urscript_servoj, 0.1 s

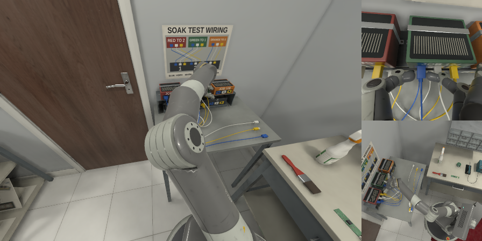R joints -73 41 -78 85 46 60 35, 743 318 139, 59 23 -77, 43 -90 5, 23, tips 0 -26 157, 30 126 155, 0 20 159, -30 124 157. Torso joints 500. Base. Head 17 41. Camera 37 207 558, 71 20 -67, 28 -96 1
servoj([-1.2812, 0.7070, -1.3661, 1.4843, 0.7997, 1.0427, 0.6105])
rq_move(216)
set_thumb([0.000, -0.026, 0.157])
set_index([0.030, 0.126, 0.155])
set_middle([0.000, 0.020, 0.159])
set_ring([-0.030, 0.124, 0.157])
set_torso([0.500])
set_base([0.000, 0.000, 0.0000])
set_head([0.2887, 0.7211])

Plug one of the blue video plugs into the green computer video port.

servoj([-1.2833, 0.7004, -1.3693, 1.4866, 0.7941, 1.0460, 0.6095])
rq_move(213)
set_middle([0.000, 0.022, 0.160])
set_ring([-0.030, 0.124, 0.156])
set_base([0.000, 0.000, -0.0003])
